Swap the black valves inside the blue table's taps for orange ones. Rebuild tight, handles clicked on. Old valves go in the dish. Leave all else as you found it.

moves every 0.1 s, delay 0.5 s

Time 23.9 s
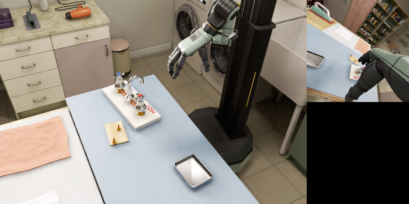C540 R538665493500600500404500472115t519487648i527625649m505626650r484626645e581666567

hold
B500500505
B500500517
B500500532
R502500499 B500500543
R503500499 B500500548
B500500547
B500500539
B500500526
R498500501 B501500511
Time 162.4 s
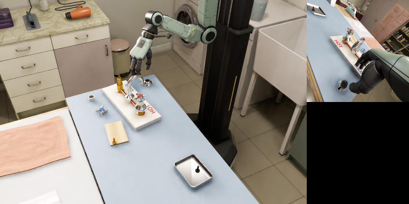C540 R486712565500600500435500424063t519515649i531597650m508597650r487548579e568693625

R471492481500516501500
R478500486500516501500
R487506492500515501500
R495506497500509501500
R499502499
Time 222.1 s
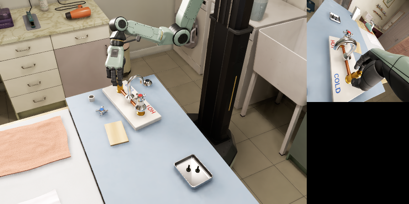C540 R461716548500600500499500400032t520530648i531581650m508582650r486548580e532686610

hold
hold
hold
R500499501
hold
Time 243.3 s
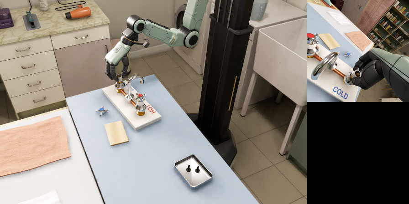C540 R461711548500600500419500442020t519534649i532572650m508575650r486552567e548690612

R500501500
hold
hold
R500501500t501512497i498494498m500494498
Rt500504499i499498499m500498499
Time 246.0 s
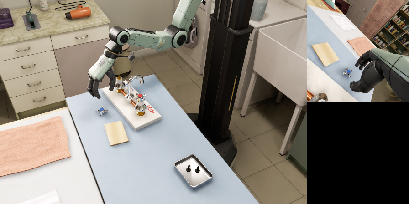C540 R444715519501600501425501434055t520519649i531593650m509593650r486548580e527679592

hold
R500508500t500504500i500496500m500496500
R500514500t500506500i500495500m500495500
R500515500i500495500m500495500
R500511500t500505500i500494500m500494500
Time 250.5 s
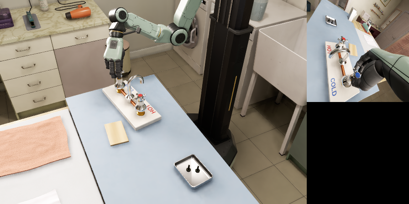C540 R461704547500600500480500402030t520530649i530580650m509579649r486551568e532686609

hold
hold
R500501500t501512498i500494499m499495499
Rt500504500i500498500m500498500
Rt500499500i500501500m500500499
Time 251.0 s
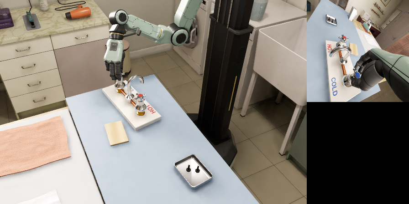C540 R461707547500600500480500402030t520530649i530580650m509579649r486551568e533686609

Rm500500499
Rt500499500i500501500m500501500
Ri500501500m500501500
Rt500497500i500503500m500503500
R500499500t500494500i500507500m500508500r500499503
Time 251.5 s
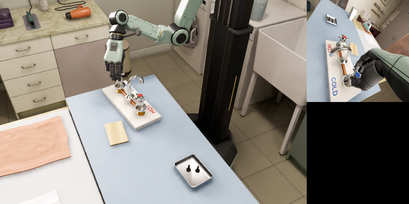C540 R461707547500600500480500402032t519529649i530581650m509580650r486551568e533686609

R500491500t500494500i500507500m500508500r500498507
R500484499t500497500r500497508
R498483492r500498508
R497487485
R496495484r500500503
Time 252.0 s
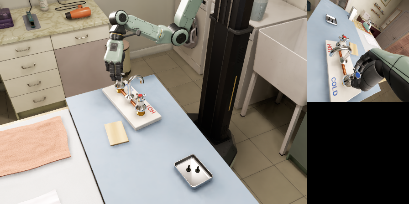C540 R461707547500600500480500402043t519524649i530587650m509586650r486551569e533686609

R496504486
R498508492r500500501
R500510498
R501512501
R500516501t500501500
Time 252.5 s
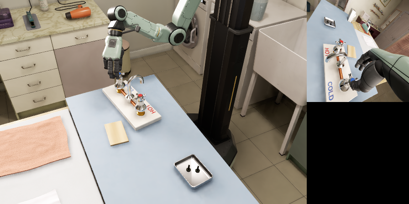C540 R460700542500600500480500402048t519522649i530590650m509589650r486548579e529684606

R499519500
R500523500
R500524500
Rt501501501
R500519501
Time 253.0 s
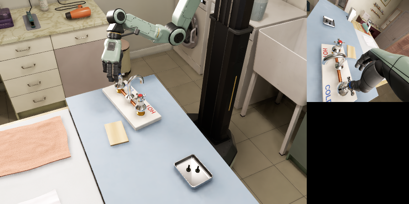C540 R459702540500600501480501402048t519522648i530590650m509589650r486548579e528683605

R500512501t501501501
R500503501
R501494503
R503492511
R504494519
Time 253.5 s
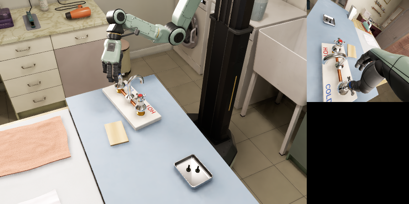C540 R459702540500600504480503402048t519522648i530590650m509589650r486548579e528683604

R504505518
R502514511
R501518504
R500515500
R500508500
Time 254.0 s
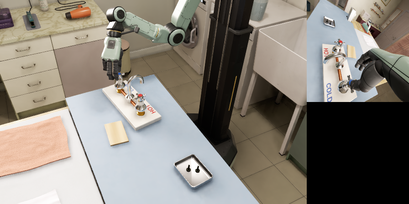C540 R460700544500600501480501402047t520523649i530590650m509589650r486548579e529684607

hold
R500500501
hold
hold
hold
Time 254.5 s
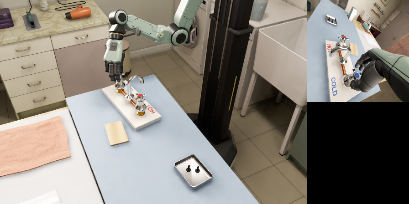C540 R461707547500600500480500402047t520523649i530590650m509589650r486548579e533686609

Rt500504500i501496500m500497500
R500501500t500505500i501494500m500495500
Rt500505500i500494500
Rt500505500i500494500m500495500
Rt499505500i500494500m500495500
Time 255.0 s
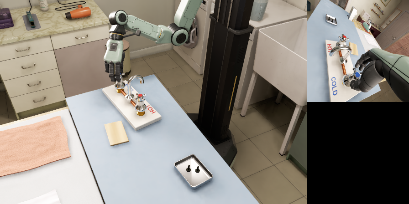C540 R461707547500600500480500402047t520523649i530590650m509589650r486548579e533686609

Rt499500500i500494500m500495500
Ri500499499m500495500
Rt500505499i499497499m499499500
Rt501511498i499495499m499498499r500501498
Rt501514497i499493499m499497498r500500496
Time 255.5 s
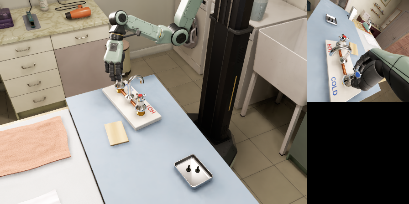C540 R460707547500600500480500402033t520529649i531581651m509581650r486548579e533686609

Rt501511498i500494499
R500499500r500500497
R500498500r500500497
Rr500500497
R500498500r500501497
Rt500511497i499493498r500501497
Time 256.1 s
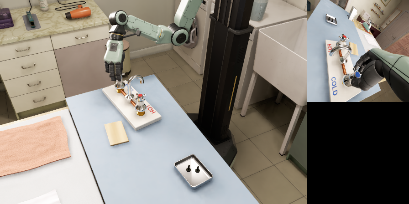C540 R461707547500600500480500402031t520530649i531580650m508581650r486548576e533686609

Rt501513497m500495498r500501497
Ri499492498r500501497
Rt500510498i499494499m500496499
Rt500503500i500498500m500499500r500500501
R500499500t500499500i500501500m500501500
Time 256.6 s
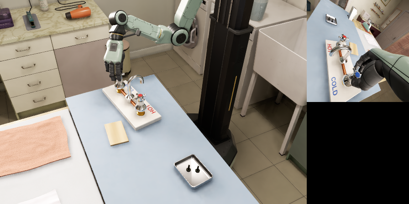C540 R461707547500600500480500402031t520530649i531580650m508581650r486549571e533686609

hold
Rt500499500i500501500m500501500
Ri500501500m500501500
Rt500497500i500503500m500503500
Rt500494500i500508500m500507500r500499503
R501499500t500492500i500510500m500510500r500499506
R501492500t500490499i500511499m500511500r500499507
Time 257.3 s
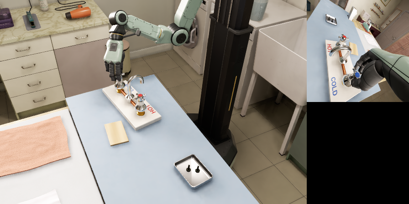C540 R460707547500600500480500402036t520528649i531582651m508582650r486550570e533686609

R500483500t500490499i500510499m500511500
R501471501t500489500i500511500m500511500r500500503
R502462502r500500502
R507460505i500504500
R512465508t500499500
R513475509
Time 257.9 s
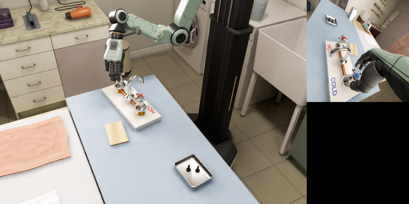C540 R461703547500600500480500402060t519516648i531596650m508596650r486549578e532685609

R511486508
R507495505
R502499501
hold
hold
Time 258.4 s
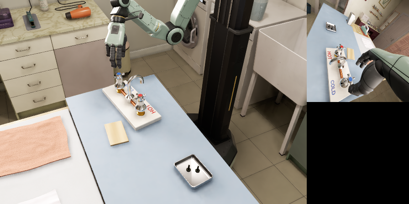C540 R465684550499600500480500402075t519509649i531603650m508603650r486549579e526683607

hold
hold
hold
hold
hold
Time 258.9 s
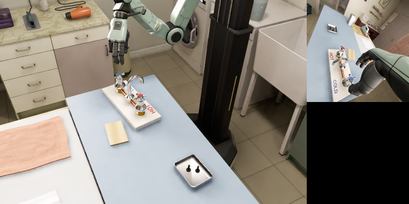C540 R467683552500600500480500402075t519509649i531603650m508603650r486549579e526683607

hold
hold
hold
hold
hold
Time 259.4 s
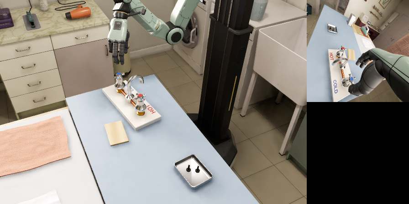C540 R467683552500600500480500402075t519509649i531603650m508603650r486549579e526683607

hold
hold
hold
hold
hold
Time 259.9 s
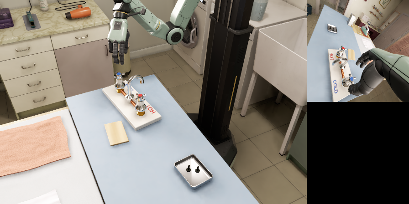C540 R467683552500600500480500402075t519509649i531603650m508603650r486549579e526683607

done
